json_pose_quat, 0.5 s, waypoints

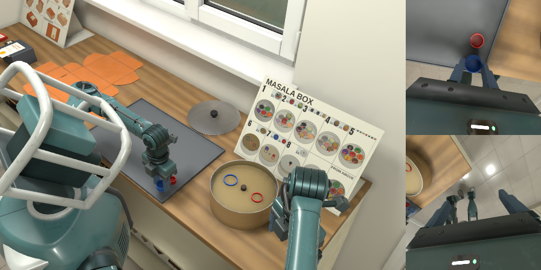R 442 -237 290, 0 0 -100, 0 -100 0, 110. L 320 243 43, 0 -1 -100, 37 -93 1, 37. Base. Camera 86 -553 1035, 31 65 -69, 90 -43 0
{"right": {"position": [0.442, -0.237, 0.290], "rotation": [0.000, -1.000, 0.001, 0.000], "gripper": 0.110}, "left": {"position": [0.320, 0.243, 0.043], "rotation": [0.004, 0.982, 0.188, 0.001], "gripper": 0.037}, "base": [0.000, 0.000, 0.000]}

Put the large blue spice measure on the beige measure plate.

{"right": {"position": [0.442, -0.238, 0.290]}, "left": {"position": [0.393, 0.204, 0.110], "rotation": [0.003, 0.982, 0.187, 0.000], "gripper": 0.034}}
